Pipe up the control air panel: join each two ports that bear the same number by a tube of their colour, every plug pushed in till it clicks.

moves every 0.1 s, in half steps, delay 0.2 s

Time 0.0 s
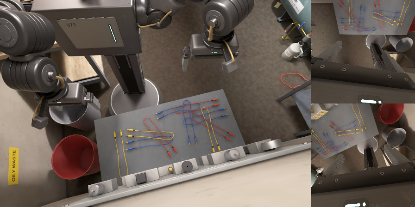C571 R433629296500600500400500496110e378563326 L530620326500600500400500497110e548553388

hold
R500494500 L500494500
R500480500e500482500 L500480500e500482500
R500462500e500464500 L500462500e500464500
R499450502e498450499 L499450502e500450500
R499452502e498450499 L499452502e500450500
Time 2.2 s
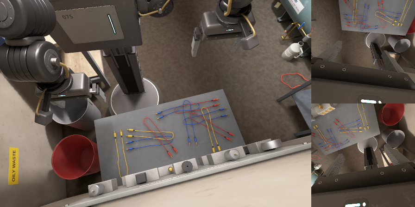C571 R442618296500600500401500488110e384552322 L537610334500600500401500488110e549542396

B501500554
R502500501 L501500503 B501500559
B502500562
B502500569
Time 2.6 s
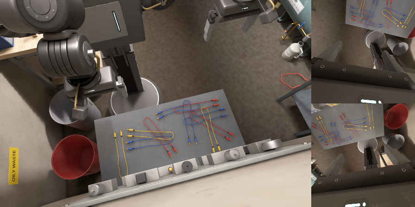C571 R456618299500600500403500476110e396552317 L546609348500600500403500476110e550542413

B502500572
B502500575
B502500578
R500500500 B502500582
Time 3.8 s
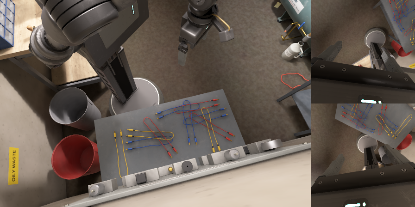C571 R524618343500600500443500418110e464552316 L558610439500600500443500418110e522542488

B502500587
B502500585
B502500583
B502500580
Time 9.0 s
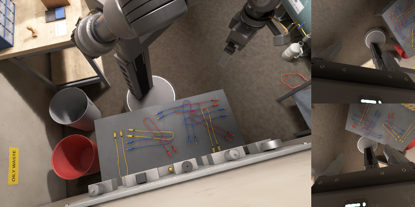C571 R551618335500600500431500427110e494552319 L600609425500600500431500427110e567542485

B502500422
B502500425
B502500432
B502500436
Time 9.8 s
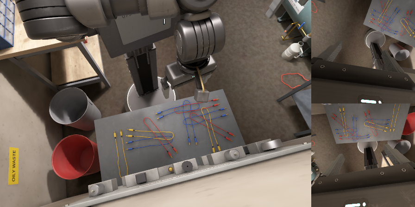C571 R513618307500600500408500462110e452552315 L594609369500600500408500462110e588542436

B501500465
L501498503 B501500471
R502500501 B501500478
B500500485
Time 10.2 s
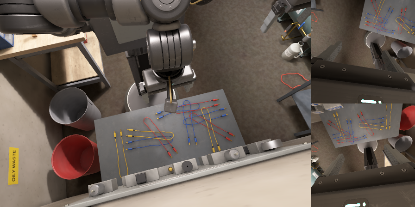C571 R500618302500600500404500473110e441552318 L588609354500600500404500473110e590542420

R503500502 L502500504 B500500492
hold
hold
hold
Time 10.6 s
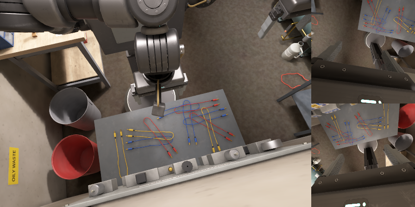C571 R496618301500600500403500476110e436552319 L586609350500600500403500476110e590542414

hold
hold
hold
L502500501
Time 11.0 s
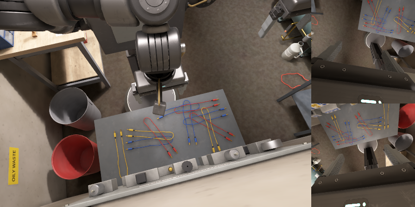C571 R497618301500600500403500476110e437552319 L586609350500600500403500476110e591542415

L508502503499502502500
L517506506496506502500e506506516
L527508510493508503500e510508525
L535512513492510505500e511512534
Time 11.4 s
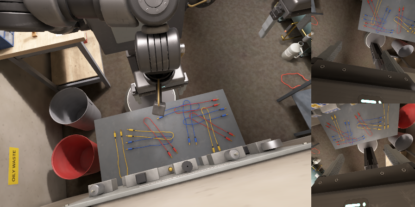C571 R497618301500600500403500476110e437552319 L587609350500600500403500477110e591543415

L542516516491514506500e518518538
L550522518488516507500e519524544
L556528520486520507500e522528550
L559536524483522508500e525534557
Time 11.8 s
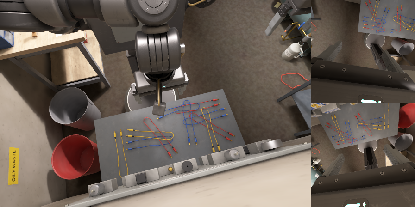C571 R497618301500600500403500476110e437552319 L594612353496600495401495485110e593545421

L562542526481524507500e528538559
L562552529478526507500e530546560
L560560529477530506500e530552560
L555570529474532507500e530560560
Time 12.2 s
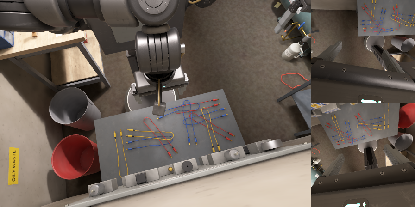C571 R497618301500600500403500476110e437552319 L605619357488598484401488501110e598551431

L550576525473532504500e531564556
L545584522472534503500e533570552
L536590518470534502500e532572547
L526596515468536501500e532576542
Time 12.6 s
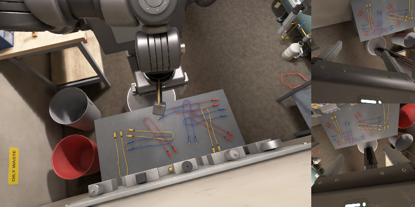C571 R497618301500600500403500476110e437552319 L616633362479593471404486524110e604562442

L518600509469534499500e530578534
L509602504469536496500e530580527
L501602498469534496500e527578520
L492600495468534494500e526576515
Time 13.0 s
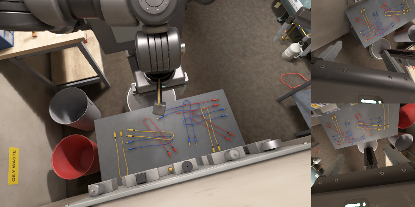C571 R497618301500600500403500476110e437552319 L621652364470586459413492548110e611577450

L485594490471532493500e524572511
L477588488472530491500e521566504
L474584485475528491500e520562499
L471576486475526491500e517554496
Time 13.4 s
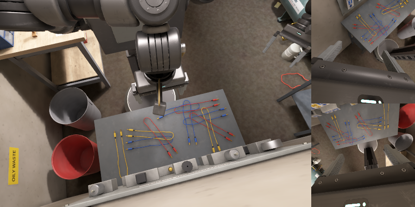C571 R497618301500600500403500476110e437552319 L619670363462577450426507567110e616591453

L471566486478524490500e515550495
L473558487480522490500e514542490
L474550485484520492500e514538490
L479540489485516493500e510530492
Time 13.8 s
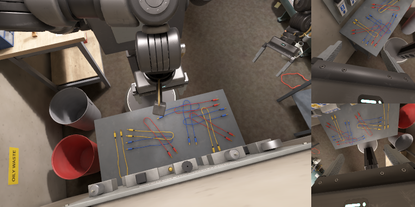C571 R497618301500600500403500476110e437552319 L614684360457571444439522576110e620602452

L480532490489512495500e508526495
L484522495492510495500
L489516495
L494508498497504498500
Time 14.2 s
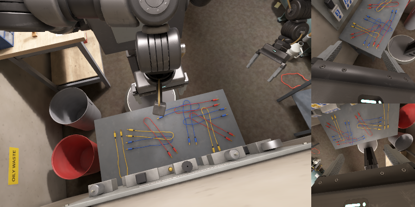C571 R497618301500600500403500476110e437552319 L610691358454568443447531579110e622609450

hold
hold
L499500502
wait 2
R497502498501498498500
R491506492502492497500
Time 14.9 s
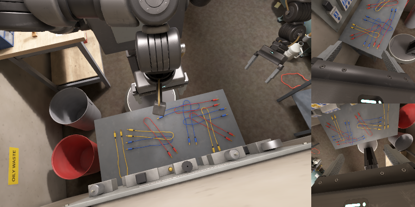C571 R497618301500600500403500476110e437552319 L609694358454567442451534580110e622610449

R482514484507486493500
R470526476510476488500
R460536467512470482500
R449546462512464477500
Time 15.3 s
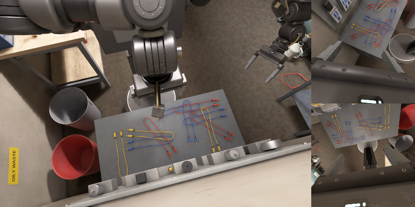C571 R496619300502600502404502472110e434553317 L609694358454567442451534580110e622610449

R442552465513460473500
R437560469512458467500
R436562477508460465500
R434564484507462464500
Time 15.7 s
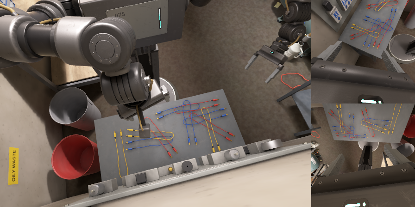C571 R488626294512599510412516455110e416561305 L609694358454567442451534580110e622610449

R436562492504466464500
R440558497501472465500e383590481
R448550502499478468500
R456540505499482473500
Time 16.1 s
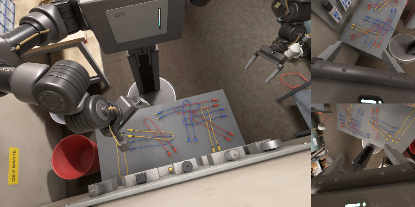C571 R475640290533592522436539434110e392577297 L609694358454567442451534580110e622610449

R467530507497486479500
R478520507497492486500
R490510505
hold
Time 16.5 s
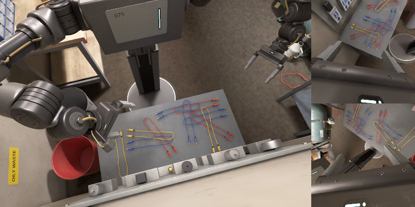C571 R466648291546585526454548426110e374590297 L609693358454567442451534580110e622610449

hold
hold
R497502498501498498500
R491508496499496494500
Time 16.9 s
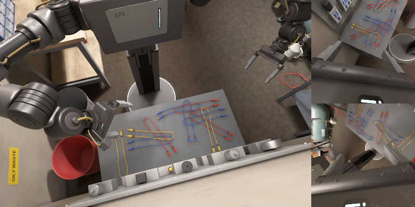C571 R464649291548584526456549425110e371592297 L609694358454567442451534580110e622610449

R483518494499494487500
R473530490496490481500
R462540485493488474500
R450548482488488471500e425572528
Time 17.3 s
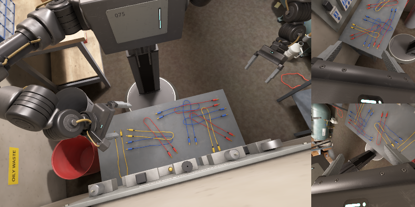C571 R463651291551582527459550424110e369594298 L609694358454567442451534580110e622610449

R440556482484488466500e416578541
R427564484478488464500e406584556
R413572487472492465500e399576575
R403574492467494469500e397572588
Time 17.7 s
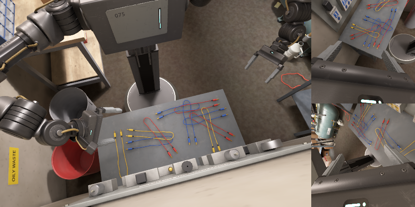C571 R455659288563573526475551417110e356607303 L609694358454567442451534580110e622610449

R391576499461498472500e400560607 Le499502502
R381576506458500477500e405550620
R373570513453502484500
R365570520451502494500
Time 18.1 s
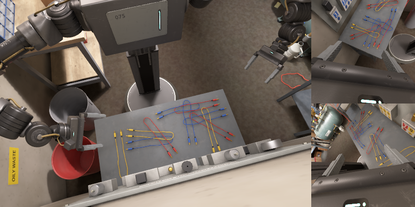C571 R437674286576563515489536407110e337621319 L609694358454567442451534580110e622612450

R366558527451504502500
R370550535453502510500
R376540536455502514500
R388528537460500517500e473460604
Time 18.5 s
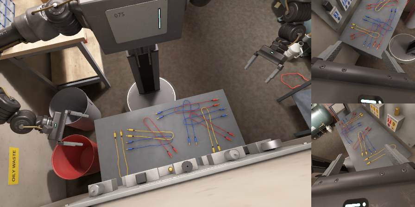C571 R412686290580560495489506401110e322623344 L609694358454567442451534580110e622610449

R399520534466500519500e484456587
R413512532471498519500e489452572
R433508526477498516500e496464554
R453502517484498514500e498470537
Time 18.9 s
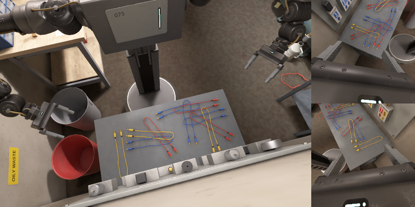C571 R392692296575563479489481403110e316617365 L609693358454567442451534580110e622610449

R474502511e499484521
R488500504498500503500
R497502501
hold
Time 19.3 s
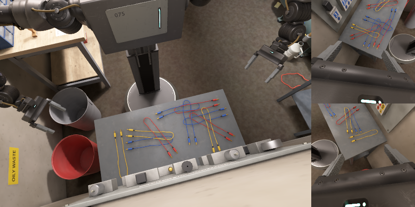C571 R379693301568567471493466406110e315611373 L609693358454567442451534580110e622610449

hold
L499502497503500499500
L490516479509498501500
L478532457518498502500
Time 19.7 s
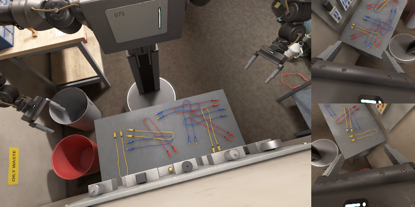C571 R379694301567568470493466406110e315611373 L609694358454567442451534580110e622610449

L465548432527496503500
L461558420531496504460
L455564411531494504460
L457566412527490506460
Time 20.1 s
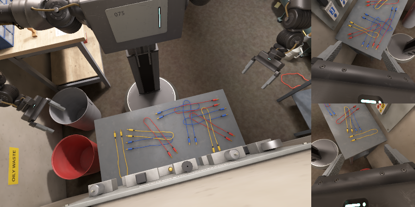C571 R379693301567568470493466406110e315611373 L605699351454572449449526582110e626614441

L454566413520484506460
L456568414515478507460
L454570413507472507460
L457570412500466507461
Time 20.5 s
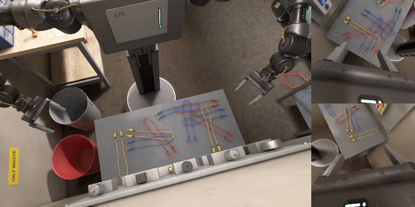C571 R379694301567568471493466406110e315611373 L597711334453579460444509582077e630627419

L456572414497460505500
L456572414495454504500
L455570416495448504500
L455570416498444503500e469576434
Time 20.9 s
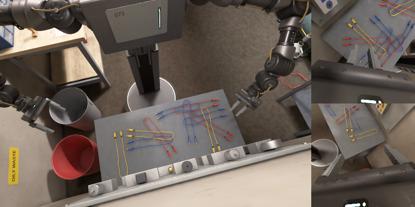C571 R379694301567568470493466406110e315611373 L589723320457578454430503571027e629639404

L455570416498438503500e459582428
L455570416499436502500
L456568421501436503500
L461564424502440501500
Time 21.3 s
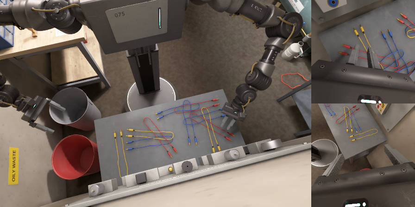C571 R379694301567568470493466406110e315611373 L579738301476576440408502539024e623654391

L471556438502452501500
L480544454500466500500
L493526474498482499500
hold
